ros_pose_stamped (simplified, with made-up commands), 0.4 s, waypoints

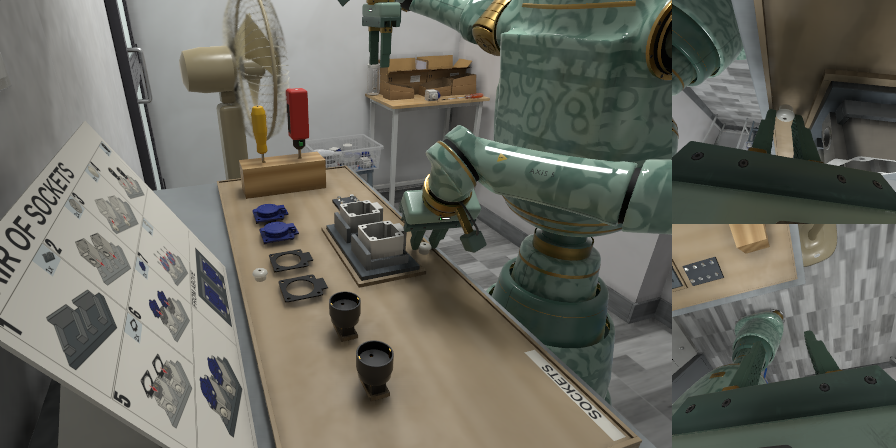R 347 -309 1121, 0 0 -100, 0 -100 0, 54. L 434 112 871, -9 -51 -86, 98 -18 0, 23. Base. Camera 779 697 1236, -27 -85 -44, -95 31 -2
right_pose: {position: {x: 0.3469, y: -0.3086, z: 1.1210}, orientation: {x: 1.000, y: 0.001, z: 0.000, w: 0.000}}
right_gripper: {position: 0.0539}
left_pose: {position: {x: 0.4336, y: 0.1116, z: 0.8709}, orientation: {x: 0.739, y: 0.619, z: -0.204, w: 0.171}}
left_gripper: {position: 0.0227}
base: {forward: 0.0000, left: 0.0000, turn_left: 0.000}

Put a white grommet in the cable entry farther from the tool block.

right_pose: {position: {x: 0.3469, y: -0.3088, z: 1.1209}, orientation: {x: 1.000, y: 0.000, z: 0.000, w: 0.000}}
left_pose: {position: {x: 0.4336, y: 0.1107, z: 0.8796}, orientation: {x: 0.739, y: 0.619, z: -0.204, w: 0.170}}
left_gripper: {position: 0.0140}
